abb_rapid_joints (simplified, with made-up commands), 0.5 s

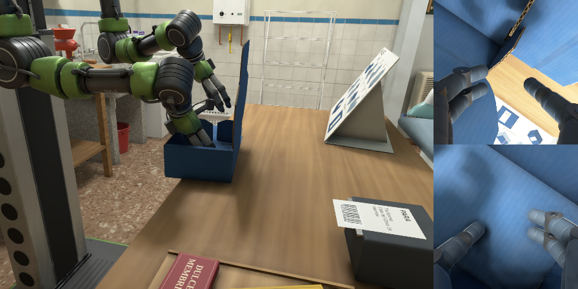R joints -4 3 90 43 -99 45, 506 -82 883, 35 26 -90, 69 -72 6, 50, tips 0 -34 146, 12 33 147, -12 33 146. L joints -28 0 108 -34 -112 -32, 506 93 972, 56 -3 -83, -43 84 -33, 41, tips 0 30 146, 12 -28 147, -12 -28 147. Torso joints 740. Base. Camera 715 -779 1206, -23 90 -37, 97 25 3
T_ROB_R: MoveAbsJ [-4.4,2.7,90.0,42.9,-99.2,44.9], v10, fine, tool0;
T_ROB_R: g_MoveTo 49.7;
T_ROB_R: Set_thumb [0.0,-33.9,145.9];
T_ROB_R: Set_index [11.5,33.0,146.8];
T_ROB_R: Set_middle [-11.5,32.7,146.5];
T_ROB_L: MoveAbsJ [-28.4,0.4,108.0,-34.4,-111.7,-31.9], v10, fine, tool0;
T_ROB_L: g_MoveTo 41.1;
T_ROB_L: Set_thumb [0.0,29.9,145.8];
T_ROB_L: Set_index [11.5,-28.3,146.7];
T_ROB_L: Set_middle [-11.5,-28.2,146.8];
Set_torso [740.1];
Set_base [0.0,0.0,0.0];

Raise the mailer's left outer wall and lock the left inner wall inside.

T_ROB_R: MoveAbsJ [-4.6,2.8,87.9,42.3,-97.8,44.0], v20, fine, tool0;
T_ROB_R: g_MoveTo 51.5;
T_ROB_R: Set_thumb [0.0,-35.2,147.0];
T_ROB_R: Set_index [11.5,32.6,147.1];
T_ROB_R: Set_middle [-11.5,32.2,147.6];
T_ROB_L: MoveAbsJ [-21.1,-10.0,119.8,-8.7,-111.1,17.7], v300, fine, tool0;
T_ROB_L: g_MoveTo 57.9;
T_ROB_L: Set_thumb [0.0,38.4,145.8];
T_ROB_L: Set_index [11.5,-37.1,146.6];
T_ROB_L: Set_middle [-11.5,-36.9,146.7];
Set_torso [739.1];
